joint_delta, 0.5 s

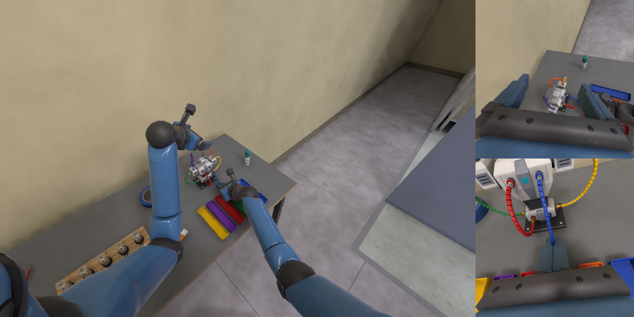R joints -27 28 59 32 -37 141, 667 160 839, 55 63 -55, 76 -65 0, 5. L joints 5 30 118 11 -97 146, 664 221 1131, 78 -13 -61, -41 -84 -35, 94. Torso joints 650. Camera 112 10 1580, 71 8 -70, 11 -99 0

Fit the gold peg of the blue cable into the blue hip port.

R502488522495490506518
